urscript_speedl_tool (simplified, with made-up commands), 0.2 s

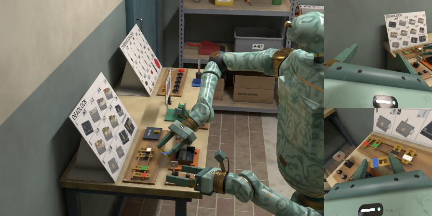R 6 913 1492, -72 50 -48, -56 0 83, 60. L 45 787 1145, -91 7 41, 41 30 86, 110. Base. Camera 966, 0 44 90, 100 1 0

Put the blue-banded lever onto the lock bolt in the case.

right: speedl(in_tool([-0.038, -0.032, -0.078, -0.86, -0.14, 0.52]), a=5)
right: rq_move(139)
left: speedl(in_tool([0.000, 0.000, 0.000, 0.00, 0.00, 0.00]), a=5)
left: rq_move(0)
set_base([0.000, 0.000, 0.00])
